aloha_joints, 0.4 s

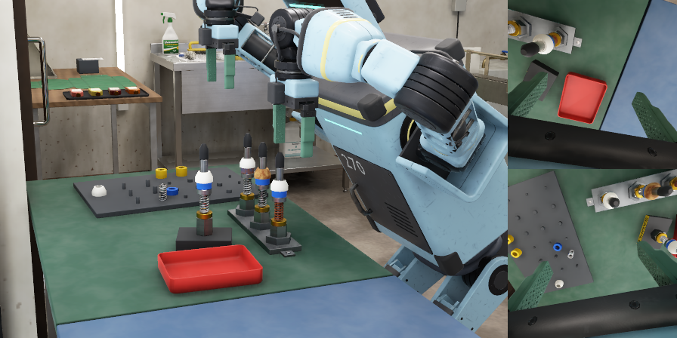R joints 159 34 -86 101 -53 107 -106, 409 -143 312, 0 0 -100, 0 100 0, 110. L joints 154 48 -88 118 123 -102 74, 386 199 238, 0 0 -100, 0 100 0, 110. Torso joints 350. Base. Camera 926 1382 531, -35 -90 -25, -93 36 1
[2.691, 0.830, -1.538, 2.059, 2.142, -1.780, 1.299, 1.00, 2.771, 0.593, -1.499, 1.759, -0.927, 1.871, -1.854, 1.00, 0.350, 0.000, 0.000, 0.000]

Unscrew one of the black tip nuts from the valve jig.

[2.694, 0.828, -1.537, 2.061, 2.144, -1.779, 1.304, 1.00, 2.772, 0.598, -1.498, 1.764, -0.926, 1.871, -1.853, 1.00, 0.350, 0.017, 0.015, -0.020]
